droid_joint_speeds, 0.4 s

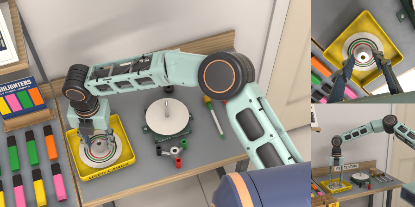R joints -10 64 52 74 -51 66 85, 508 375 41, 0 0 -100, -32 -95 0, 52. Torso joints 309. Base. Camera -150 302 1159, 55 -8 -83, -23 -97 -6

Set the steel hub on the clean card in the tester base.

[-0.01, 0.03, -0.03, 0.00, -0.01, -0.04, 0.00, 0.63, 0.000, 0.000, 0.000, 0.000]
